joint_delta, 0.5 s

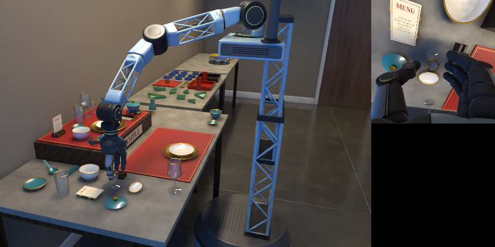R joints -25 101 56 60 97 -57 -14, 553 614 86, 0 -2 -100, 18 -98 2, 58, tips 0 -43 176, 30 39 178, 0 38 178, -30 38 178. Torso joints 897. Base. Camera -96 1778 826, 25 -90 -37, -96 -27 2

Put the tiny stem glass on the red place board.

R492516497478497509493458t500523500i500481500m500480500r500480500 B500500500
